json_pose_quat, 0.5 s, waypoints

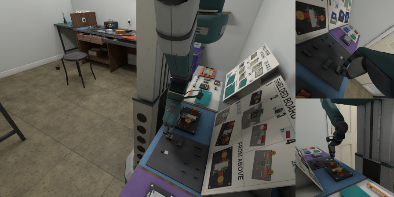R 84 -232 39, 2 -1 -100, 0 -100 1, 0, tips 15 38 124, 16 54 126, 6 44 66. Base. Camera 166 -620 483, -36 73 -58, 89 46 4
{"arm": {"position": [0.084, -0.232, 0.039], "rotation": [0.004, 1.000, 0.002, 0.011], "gripper": 0.000, "thumb": [0.015, 0.038, 0.124], "index": [0.016, 0.054, 0.126], "middle": [0.006, 0.044, 0.066]}, "base": [0.000, 0.000, 0.000]}

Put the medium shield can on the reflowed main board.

{"arm": {"position": [0.113, -0.296, 0.077], "rotation": [0.005, 0.999, 0.000, 0.043], "thumb": [0.016, 0.044, 0.122], "index": [0.017, 0.047, 0.123]}}
